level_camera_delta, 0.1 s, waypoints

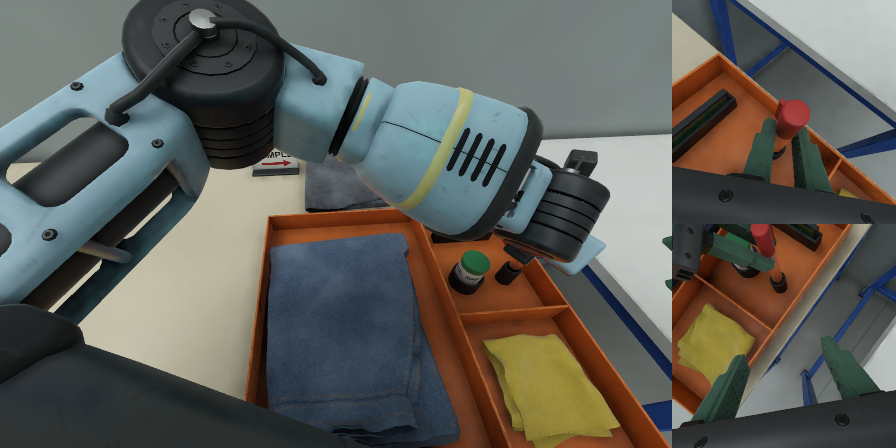R 427 273 180, -33 91 26, 61 0 79, 70. L 319 328 259, 57 71 41, 58 1 -82, 18. Base. Head 16 48. Camera 456, 0 74 67, 100 0 0

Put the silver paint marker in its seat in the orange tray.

R499500501500500500500 L501508501500500500492 B500500500 E499500
